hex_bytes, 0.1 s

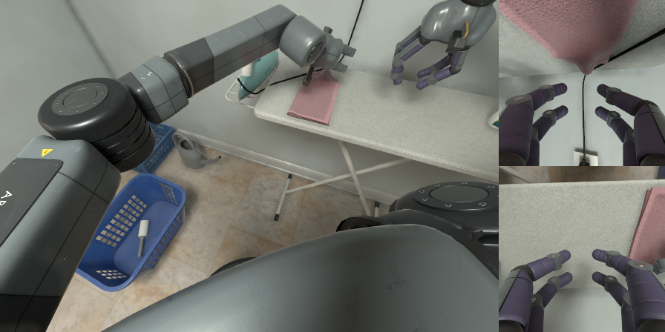R 432 302 497, 8 98 19, -93 0 37, 36, tips 22 -28 176, 22 27 176, -22 28 176, -22 -27 176. L 268 334 661, 56 45 69, -78 0 63, 50, tips 22 34 176, 22 -35 176, -22 -34 176, -22 34 176. Camera 1313, 0 83 56, 100 0 0

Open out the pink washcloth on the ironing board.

800800800800800800C2F8008008008008008008008008008008008007C07FE784800800800AAC800800800800800800800800800800800800
